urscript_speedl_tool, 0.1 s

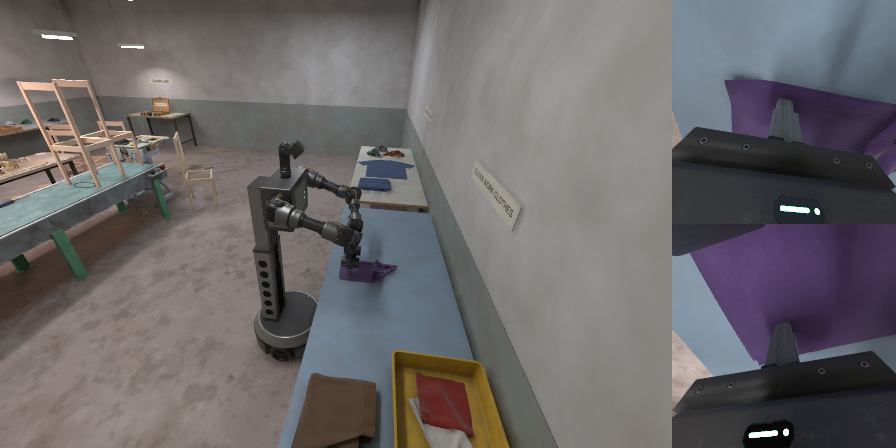R 109 1166 1372, 0 100 0, 99 0 -16, 0. L 129 1166 1497, 1 100 0, 99 -1 -16, 0. Base. Camera 1180, 1 50 86, 100 -2 0

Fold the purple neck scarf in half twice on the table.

speedl(in_tool([0.000, 0.000, 0.000, 0.00, 0.00, 0.00]), a=5) # right
rq_move(255) # right
speedl(in_tool([0.000, 0.000, 0.000, 0.00, 0.00, 0.00]), a=5) # left
rq_move(255) # left
set_base([-0.253, 0.000, 0.00])
